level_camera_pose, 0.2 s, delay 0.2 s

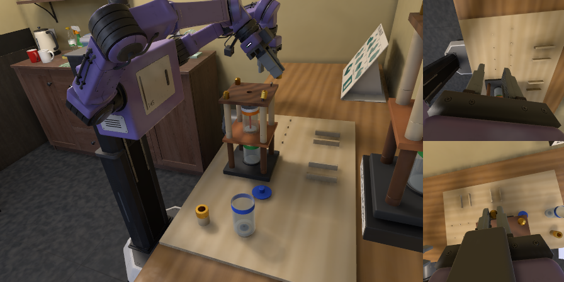R 159 275 783, 57 79 -24, -39 0 -92, 17. L 174 363 1056, 0 100 0, 79 0 -61, 38. Base. Camera 627, -6 53 85, 99 10 0
R540569446557579476461500408017 L543591514500600500579500439038 B500500500

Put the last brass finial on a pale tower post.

R538575458557579476462500408000
